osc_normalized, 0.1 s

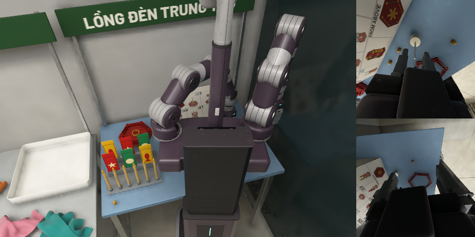R 260 -312 276, 0 0 -100, -93 -38 0, 94. L 364 -119 116, -1 0 -100, -76 -65 0, 36. Base. Camera -665 77 1140, 72 6 -69, 4 -100 -5

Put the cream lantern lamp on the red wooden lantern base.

[0.000, 0.000, 0.000, 0.000, 0.000, 0.000, -1.00, -0.006, 0.004, -0.014, 0.000, 0.000, 0.000, 0.22, 0.000, 0.000, 0.000]
